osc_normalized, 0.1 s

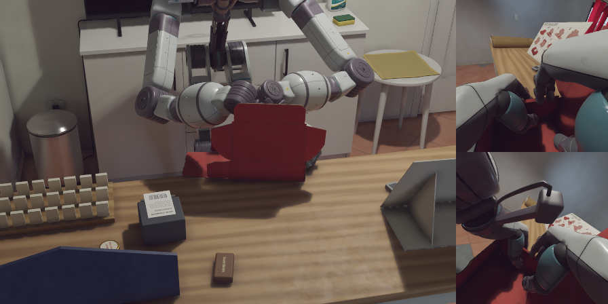R 784 76 866, 9 20 -98, 20 96 22, 52, tips 22 22 153, 30 94 155, 6 94 154. L 772 123 810, 59 -13 -80, -22 -98 0, 8, tips 22 -46 152, 30 -73 154, 6 -74 154. Base. Camera 2344 -412 1902, -83 15 -54, 18 98 0

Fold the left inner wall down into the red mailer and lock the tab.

[-0.001, -0.005, -0.014, 0.000, 0.000, 0.000, 0.13, 0.000, 0.000, 0.000, 0.000, 0.000, 0.000, 0.000, 0.000, 0.000, 0.000, 0.000, 0.000, 0.000, 0.000, 0.000, 0.85, 0.000, 0.000, 0.000, 0.005, -0.013, 0.000, 0.000, -0.012, 0.005, 0.000, 0.000, 0.000]
